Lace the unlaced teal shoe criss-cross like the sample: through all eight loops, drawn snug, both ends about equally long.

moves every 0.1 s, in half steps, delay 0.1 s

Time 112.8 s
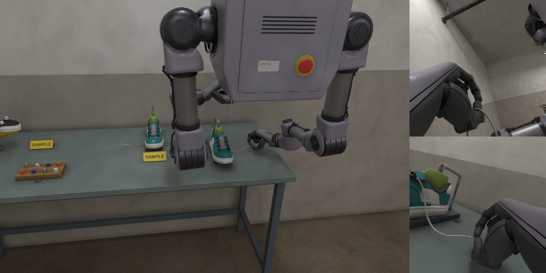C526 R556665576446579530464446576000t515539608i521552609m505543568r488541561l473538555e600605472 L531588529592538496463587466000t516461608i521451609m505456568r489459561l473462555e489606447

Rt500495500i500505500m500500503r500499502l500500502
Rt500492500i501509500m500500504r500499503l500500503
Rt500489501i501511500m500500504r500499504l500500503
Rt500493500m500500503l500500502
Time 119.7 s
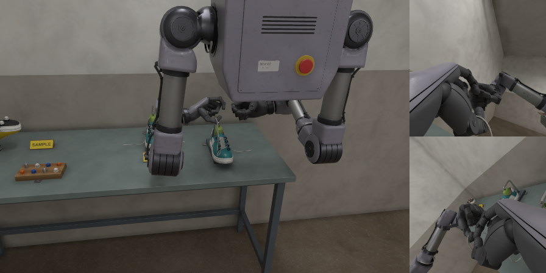C526 R529604524428522435432493573000t515540608i521550610m505543568r488541560l473538555e594606457 L517607524595528483470555422013t515473608i523434609m505456574r489460566l473463559e471604433

R500516506552516514500 L486542492450492495500
R500518506551518512500 L487542495452490496500
R499520504557524507500i500498499 L490542494448488495500
R497522501561526504500t500501499 L492544493445486493500
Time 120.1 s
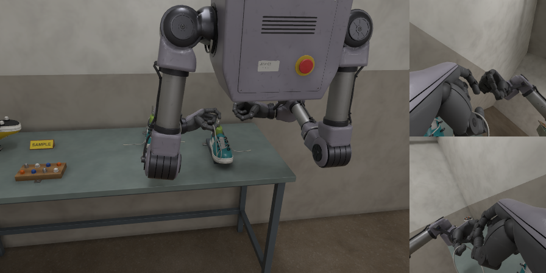C526 R528608527417536457444457571000t515540608i521550610m505543568r488541560l473538555e596605450 L514615522597517481478522405013t515473608i523434609m505456574r489460566l473463559e471603428

R496522500560528500500 L495544491445486493500
R495524502555528496500 L498542495449486493500
R495528502543524493500 L500540494459488495500
R493530502533518493500 L500540496469490496500
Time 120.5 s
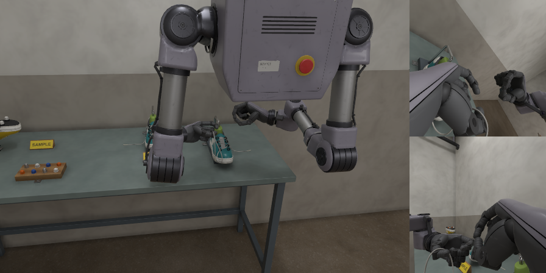C526 R527613528413548491456430557000t515539608i521550610m505543568r488541560l473538555e594603441 L513624521599505487487485402013t515473608i523434609m505456574r489460566l473463559e475603424

R491532501529516492500 L501540496474490496500
R489534500524514492500 L501540496477492498500
R490536498520512493500 L504542495481494499500
R494528500513508494500 L503532499489496500500
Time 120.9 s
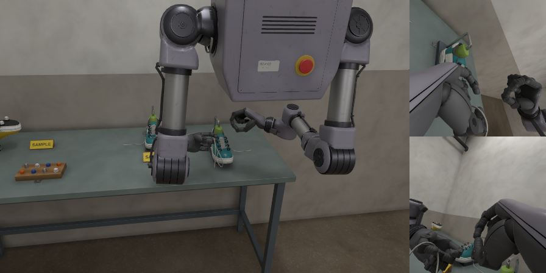C526 R526620529415552511458422547000t515539608i521549610m505543568r488541560l473538555e589601436 L513632520600501492493467406013t515473608i523434609m505456574r489460566l473463559e478603423

R498516499 L503516499
Rt501502499
R500500500 L500500500500500500500
hold
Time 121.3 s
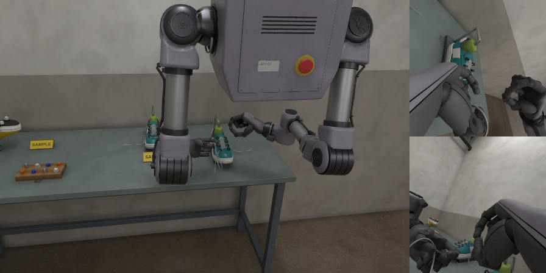C526 R525623529417553515458421544000t515539608i521549610m505543568r488541560l473538555e589601436 L514636520600500494494464407013t515473608i523434609m505456574r489460566l473463559e478603423

hold
hold
hold
hold
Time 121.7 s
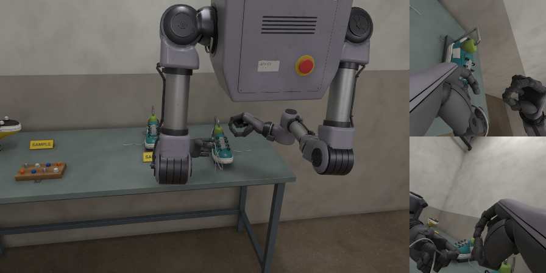C526 R525623529417553515458421544000t515539608i521549610m505543568r488541560l473538555e589601436 L514636520600500494494464407013t515473608i523434609m505456574r489460566l473463559e478603423

hold
hold
hold
R508506497483498506500t500502499i500499499 L502498501
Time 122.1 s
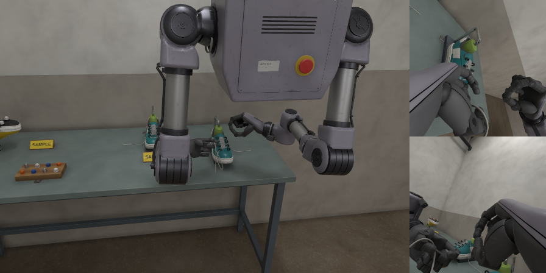C526 R525623529417553515458421544000t515539608i521549610m505543568r488541560l473538555e589601436 L514636520600500494494464407013t515473608i523434609m505456574r489460566l473463559e478603423

R514514491467496513500t500498500i500504500m500500502r500500502l500500501 L501496503
R518516488465494512500t500492501i501511500m500500504r500499504l500499503 L505496504
R518516488468494509500t500489500i501515500m500500506r500499505l500499505 L505494504
R515516489466494510500t500491500 L506490507
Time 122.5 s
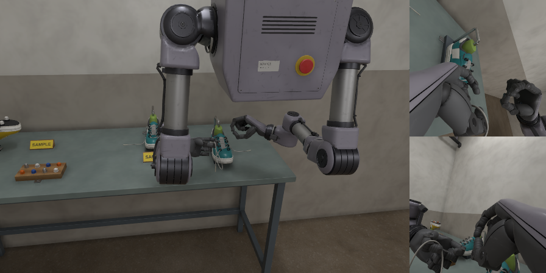C526 R528626527413549502462429559000t515535609i522556609m505543571r489540563l473538557e595601437 L514635521600500494494464407013t515473608i523434609m505456574r489460566l473463559e479603423

R514516491461496512500r500500502 L506488507
R513516490456496513500 L507486509
R511516487458496514500 L509484510
R510518487463496511500 L509484510
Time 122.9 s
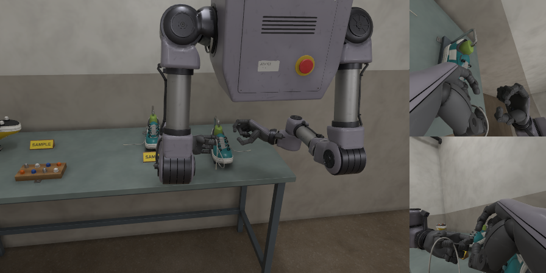C526 R531629524409539486465446576011t515528608i523565609m505543574r489540566l473537560e599601438 L516632522600500494494464407013t515473608i523434609m505456574r489460566l473463559e482603424

R509516488468496509500 L510484508
R504516489464496510500 L511484511
R503516488461496511500 L511482511
R501516487463496511500 L511482511
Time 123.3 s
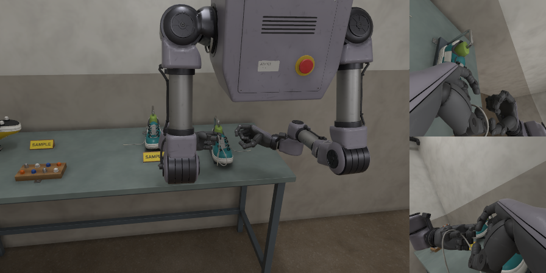C526 R532632521407526474466465587011t515528608i523565609m505543574r489540566l473537560e601602438 L518629524600500494494464407013t515473608i523434609m505456574r489460566l473463559e485604425

R498516488468496509500 L509484510
R498518488465496508500 L509484510
R495516490462496509500 L509484510
R492516488459498512500 L510486508
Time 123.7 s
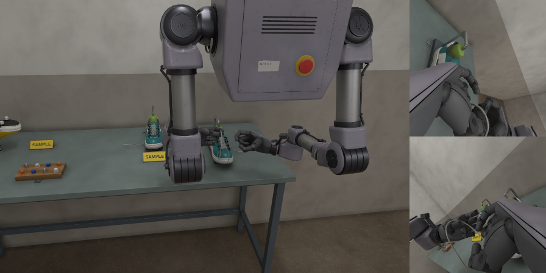C526 R532635518406511467465487593011t515528608i523565609m505543574r489540566l473537560e600602439 L520625526600500494494464407013t515473608i523434609m505456574r489460566l473463559e488604427

R490516487457498511500 L508488507
R490516487462498509500 L506490507
R490516487467498507500 L504492506
R489516489465498508500 L503494503
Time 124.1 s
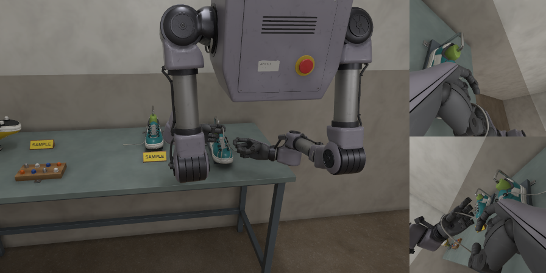C526 R530637515407494465464511593011t515528608i523565609m505543574r489540566l473537560e597602438 L522622528600500494494464407013t515473608i523434609m505456574r489460566l473463559e491604428

R489516489464498510500 L502496501
R492510493476498506500 L502498501
hold
hold
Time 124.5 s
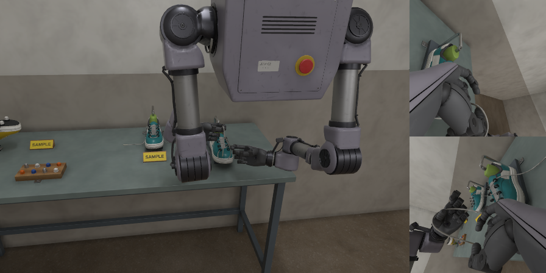C526 R528640513408482466462528588011t515528608i523565609m505543574r489540566l473537560e595602438 L522622528600500494494464407013t515473608i523434609m505456574r489460566l473463559e491604429

hold
R500500500500500500500
hold
Rt500501500
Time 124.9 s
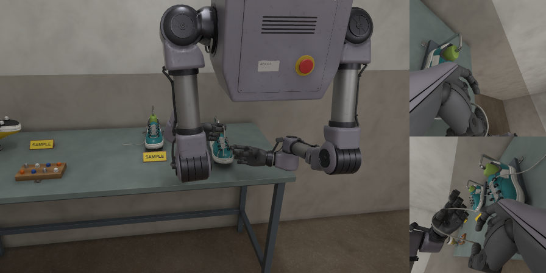C526 R528640513408482466462528588011t515528608i523565609m505543574r489540566l473537560e595602438 L522622528600500494494464407013t515473608i523434609m505456574r489460566l473463559e491604429

R493498502500490496500t501502500i500499500
R483496506497476490500t501505499i500496499m500500498r500500498l500500498
R477492510497468486500t500501500i500498500m500501500r500500501l500500499
R475492509498464484500t500501499i500499499m500500499r500499500
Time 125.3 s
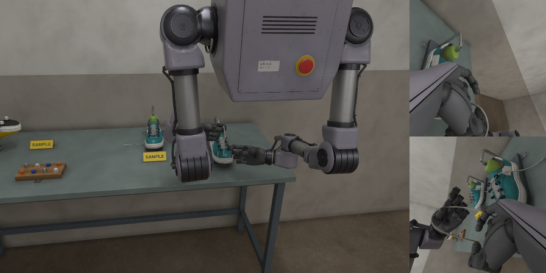C526 R526639514411486456454531583007t516531608i522563609m505543573r489540565l473537559e592603443 L522622528600500494494464407013t515473608i523434609m505456574r489460566l473463559e491604429

R470494501499468487500t500498501i500501501m500500501r500500501l500500501
R464494492498472488500
R468496488498482493500
R480498490
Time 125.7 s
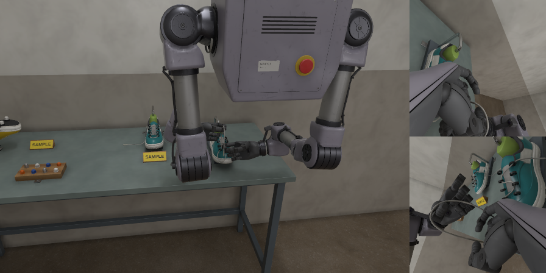C526 R519638513422493438440537571009t516530609i522564610m505544574r489540566l473537559e583604449 L522622529600500494494464407013t515473608i523434609m505456574r489460566l473463559e491604429

R490500492
R496498494
hold
R498500499
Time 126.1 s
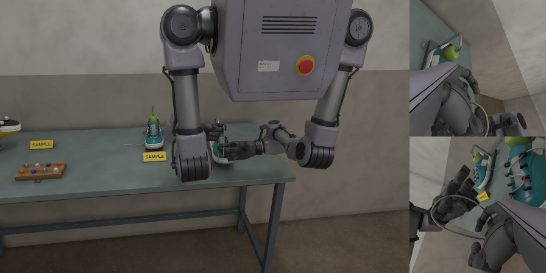C526 R517638511423493437439538570009t516530609i522564610m505544574r489540566l473537559e581604449 L522622528600500494494464407013t515473608i523434609m505456574r489460566l473463559e491604429

hold
hold
hold
Rt500502500i500499500
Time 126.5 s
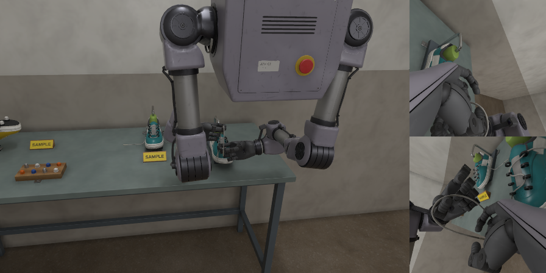C526 R517638511423493437439538570009t516530609i522564610m505544574r489540566l473537559e581604448 L522622528600500494494464407013t515473608i523434609m505456574r489460566l473463559e491604429

Rt500505500i500495500
Rt500506500
Ri500495500
Ri500494500
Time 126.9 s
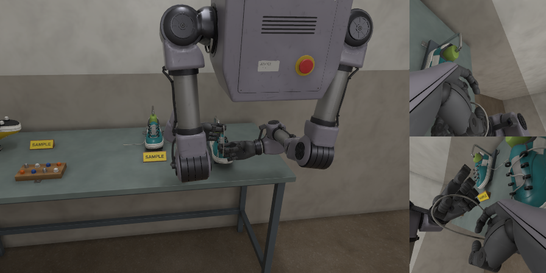C526 R517638511423493437439538570002t516534609i522559610m505544574r489540566l473537559e581604448 L522622528600500494494464407013t515473608i523434609m505456574r489460566l473463559e491604429

Rt500502500i500495500
Rt500502499i500494499
Rt500503499i500494499
Rt500504499
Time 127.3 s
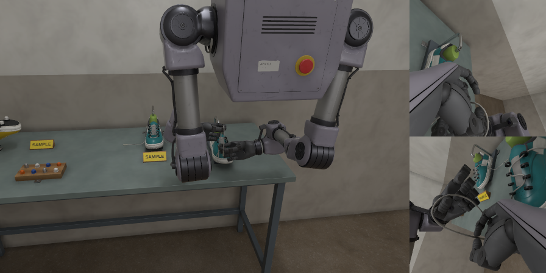C526 R517638511423493437439538570000t516537608i521553610m505544574r489540566l473537559e581604448 L522622528600500494494464407013t515473608i523434609m505456574r489460566l473463559e491604429

Ri500495499
Rt500504500i500495499
Rt500505499
Rt500503498i500497498
